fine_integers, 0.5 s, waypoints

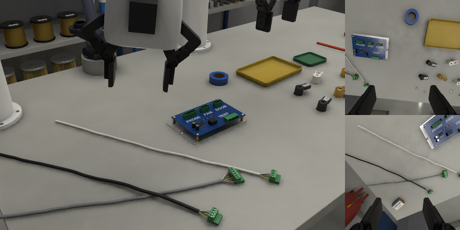R 458 -214 209, -8 -8 -99, 67 74 -11, 72. L 459 153 215, 0 0 -100, 0 100 0, 89. Camera 823 -499 429, -61 59 -53, 69 72 0
45815,-21395,20935,-11148,-28842,1586,7173,45873,15259,21469,9,31408,-36,8899

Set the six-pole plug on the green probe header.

48467,-15011,16770,-18714,-22381,-63,6064,45814,23512,21481,5,31415,0,8900
